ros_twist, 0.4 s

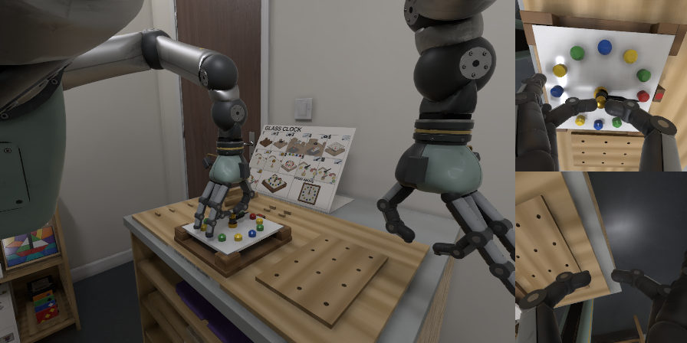R 477 -396 124, -1 0 -100, -24 -97 0, 24, tips 0 -22 129, 23 103 129, 0 20 131, -23 101 131. L 430 -32 76, 0 0 -100, 100 0 0, 8, tips 0 14 128, 23 -78 145, 0 -12 130, -23 -79 145. Base. Camera 93 -452 303, 69 69 -22, 71 -71 0

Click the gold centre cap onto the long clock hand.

right_twist: {linear: {x: 0.000, y: 0.000, z: 0.000}, angular: {x: 0.00, y: 0.00, z: 0.00}}
right_gripper: {position: 0.024}
right_thumb: {thumb_x: 0.000, thumb_y: 0.000, thumb_z: 0.000}
right_index: {index_x: 0.000, index_y: 0.000, index_z: 0.000}
right_middle: {middle_x: 0.000, middle_y: 0.000, middle_z: 0.000}
right_ring: {ring_x: 0.000, ring_y: 0.000, ring_z: 0.000}
left_twist: {linear: {x: 0.000, y: 0.000, z: 0.014}, angular: {x: 0.00, y: 0.00, z: 0.00}}
left_gripper: {position: 0.000}
left_thumb: {thumb_x: 0.000, thumb_y: 0.000, thumb_z: 0.000}
left_index: {index_x: 0.000, index_y: 0.000, index_z: 0.000}
left_middle: {middle_x: 0.000, middle_y: 0.000, middle_z: 0.000}
left_ring: {ring_x: 0.000, ring_y: 0.000, ring_z: 0.000}
cmd_vel: {linear: {x: 0.000, y: 0.000}, angular: {z: 0.000}}
